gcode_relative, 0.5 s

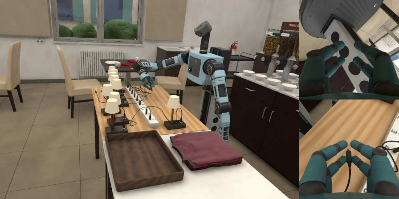R 447 -60 936, -41 63 -66, 83 55 0, 4, tips 19 -10 131, 19 10 131, -19 12 132, -19 -12 132. L -26 224 473, -10 -77 -63, 66 -53 53, 17, tips 19 17 131, 19 -17 131, -19 -16 131, -19 17 131. Base. Camera 966 1540 1465, -29 -89 -36, -96 28 7

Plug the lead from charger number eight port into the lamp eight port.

T1 G91 G1 X37.2 Y-15.8 Z7.8 A-13.5 B-10.2 C11.3 S4.5
T1 M100 (middle) 0.0 -1.2 -1.1
T1 M100 (ring) 0.0 2.0 -1.1
T2 G91 G1 X0.0 Y0.0 Z0.0 A0.0 B0.0 C0.0 S17.6
